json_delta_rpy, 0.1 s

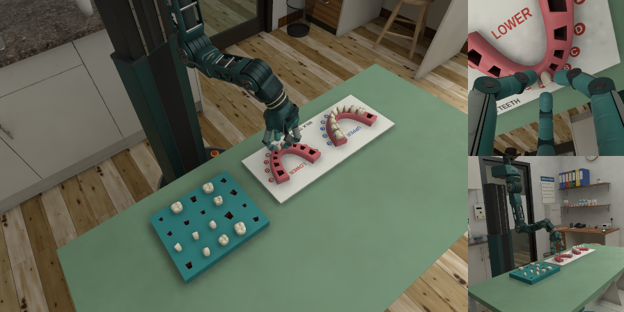R 440 -55 66, 0 0 -100, -99 -17 0, 26, tips 0 -21 153, 18 10 152, -19 11 153. Base. Camera 702 -605 776, -39 48 -78, 83 56 -7

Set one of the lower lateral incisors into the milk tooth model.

{"arm": {"position": {"x": 1.7, "y": -6.5, "z": 7.1}, "rotation": {"roll": 0.0, "pitch": -0.4, "yaw": -0.5}, "middle": {"middle_x": 1.3, "middle_y": -0.4, "middle_z": 0.2}}}
